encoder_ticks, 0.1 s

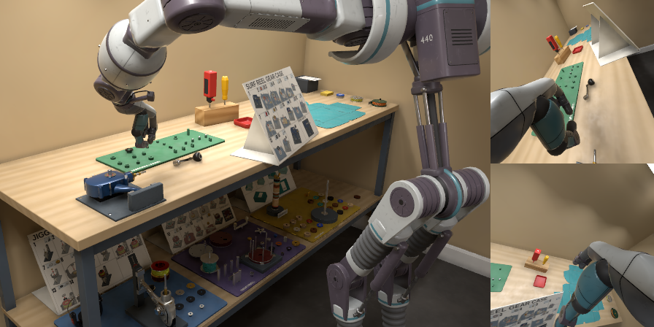R joints 119 21 -62 112 70 -114 81, 597 68 567, 0 0 -100, 100 0 0, 119, tips 21 -14 152, 30 130 154, 6 130 155. L joints 83 108 -95 101 138 -40 -74, 396 666 107, -1 -5 -100, -81 59 -2, 5, tips 24 -40 133, 27 -76 135, 9 -54 93. Torso joints 500. Base. Camera -923 989 584, 83 -42 -37, -44 -90 3
3402,2283,1338,3323,2842,750,2965,119,21,-14,152,30,130,154,6,130,155,2996,3275,966,3201,3619,1596,1207,5,24,-40,133,27,-76,135,9,-54,93,500,0,0,2048

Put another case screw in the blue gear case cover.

3401,2283,1338,3323,2842,750,2965,119,21,-14,152,30,130,154,6,130,155,2973,3234,998,3220,3573,1636,1279,5,24,-39,133,27,-76,135,9,-54,93,500,0,0,2048
